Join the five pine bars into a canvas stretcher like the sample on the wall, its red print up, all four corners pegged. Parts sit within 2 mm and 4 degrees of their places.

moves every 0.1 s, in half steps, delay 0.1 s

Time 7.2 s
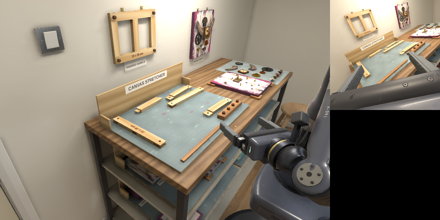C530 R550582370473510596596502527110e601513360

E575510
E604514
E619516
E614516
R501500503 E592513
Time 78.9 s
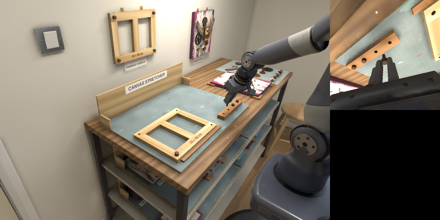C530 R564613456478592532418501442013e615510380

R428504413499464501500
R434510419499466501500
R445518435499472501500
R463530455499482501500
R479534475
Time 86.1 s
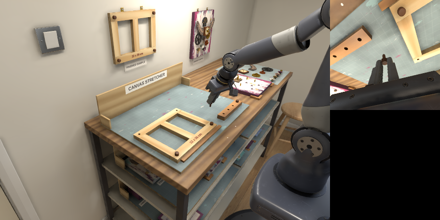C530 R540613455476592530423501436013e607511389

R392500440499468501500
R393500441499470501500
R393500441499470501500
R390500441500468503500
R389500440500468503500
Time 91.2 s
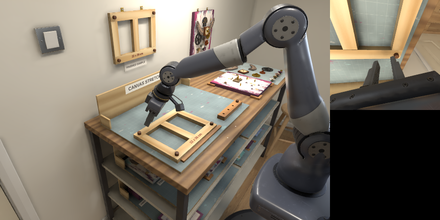C530 R487618427463592512465499406028e577520394

R601498559500528500500
R602498560500530500500
R601500559501530499500
R601500559501530499500
R602498560501530499500
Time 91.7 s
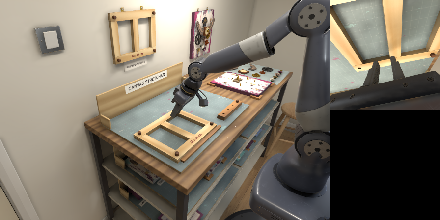C530 R514618443467592522441499419028e593514393

R601498559501530499500
R602500560501530499500
R602500560501530499500
R598500559500530500500
R600500560500530500500
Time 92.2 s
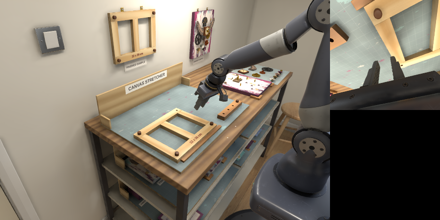C530 R544617460475592531420499440028e603512392

R600498560501528499500
R602498560501530499500
R600500560501530499500
R601500562501530499500
R601500562501528499500
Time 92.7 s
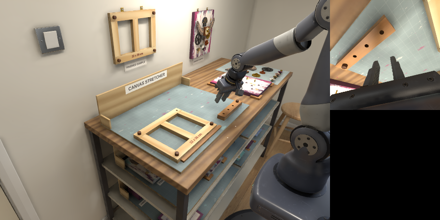C530 R572617476485592537407499464028e609511393

R594500558500524497500
R580502550500518497500
R565508542501510499500
R546516530501504499500
R530516517
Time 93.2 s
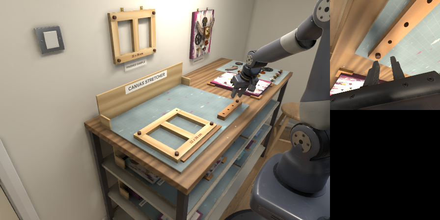C530 R589619486490592538403500475028e611512399

R512508508
R503500503
hold
hold
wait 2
R497500497
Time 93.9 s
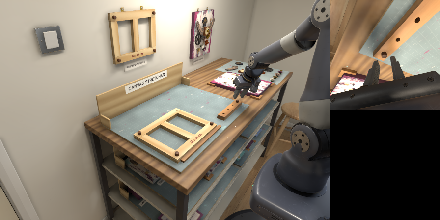C530 R590620487491592538403500475028e611512400

hold
hold
hold
R500514500
R501526501
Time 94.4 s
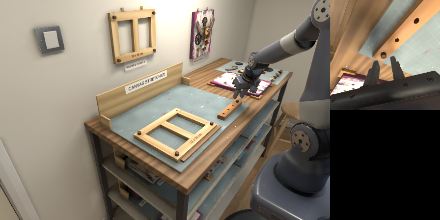C530 R590621487491592539403500475028e611513401

R501526501
R500516500501500501479
R500508500
hold
hold
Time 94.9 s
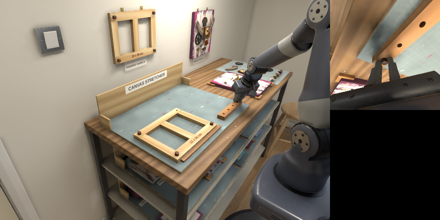C530 R590626487490592539403500475014e610513404

hold
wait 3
R500480500
R497458497
R481444494500498500500
R459446489499494499500
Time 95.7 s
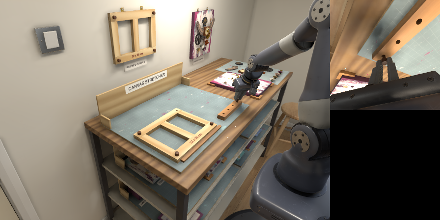C530 R589620487490592539403500475013e611512399

R426464480500484500500
R400486472499476501500
R389498470499472501500
R384500469500470500500
R386500467501470501500
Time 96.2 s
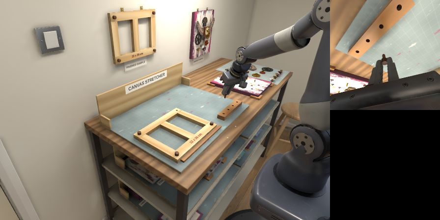C530 R566614481484592536409501458013e606512397

R386500467500470503500
R383500467499470501500
R383500467499470501500
R383500467500470503500
R389502467500472503500
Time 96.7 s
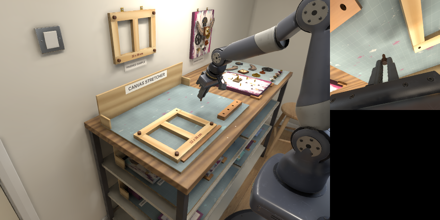C530 R534614472474592530424500435013e596515401

R401510471500476500500
R417520477500480500500
R443530485
R470532491500496503500
R490522496
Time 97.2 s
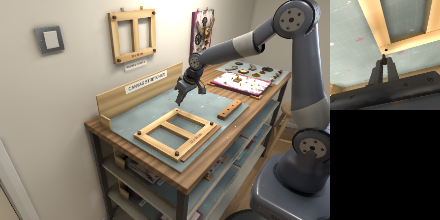C530 R512619466469592526436500423013e585519405

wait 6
R503498500
hold
hold
hold
R501500501
R501504501499500501500
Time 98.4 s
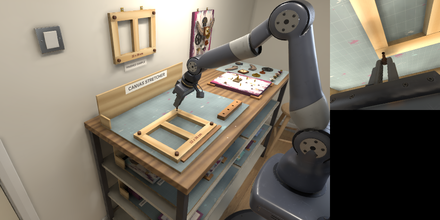C530 R512621466469591526436500423013e585519405

R501508501
R501508501499500501500
R503508500
R501508499
R501508499
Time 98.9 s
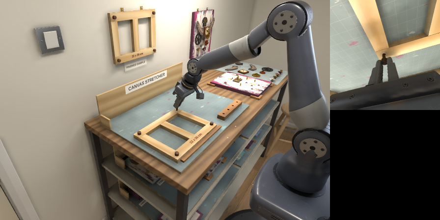C530 R512623466468591525436499423013e584520406

R500508500
R500508500
R501508499
R501508499
R501508499
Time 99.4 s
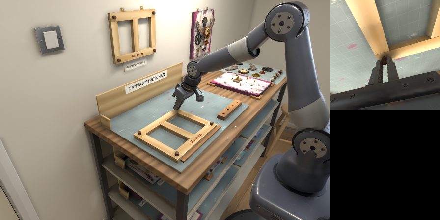C530 R512625466468591525436499423013e583521407

R501506499
hold
R503500500
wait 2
R503500500500500500515
hold
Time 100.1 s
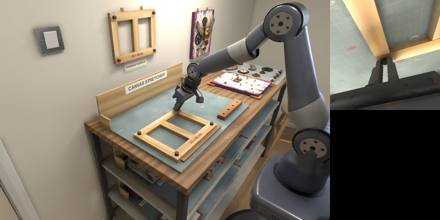C530 R512627466468591525436499423019e583521408

R500500500
hold
R500486500
R503460500
R508436500
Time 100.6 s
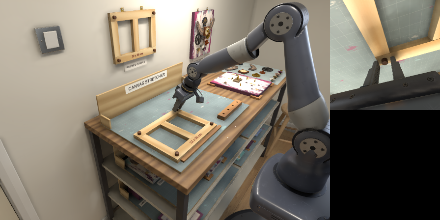C530 R512623466468591525436499423028e584520406

R521422501
R534424502500500500540
R545434501500500500540
R547448503500500500540
R540460501500500500540
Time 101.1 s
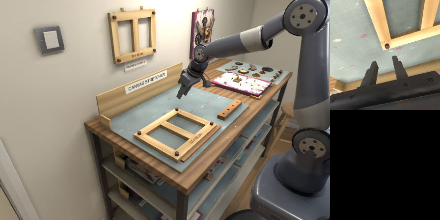C530 R520606467468591525436499423046e595514399

R528472502500500500540
R513488501500500500540
R503498500500500500540
R500500500500500500533
hold
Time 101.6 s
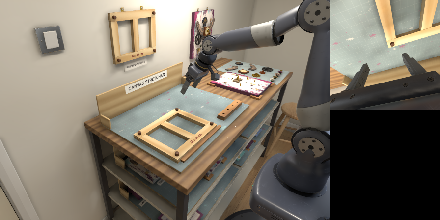C530 R524601467467591525437498423091e599513397

hold
hold
hold
hold
hold
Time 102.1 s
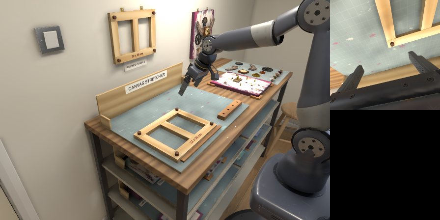C530 R524601467468591525436498423110e598513397

hold
hold
hold
hold
hold
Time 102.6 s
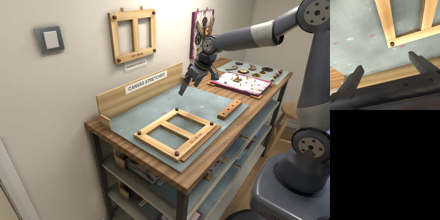C530 R524602467468591525436498423110e598513397

done
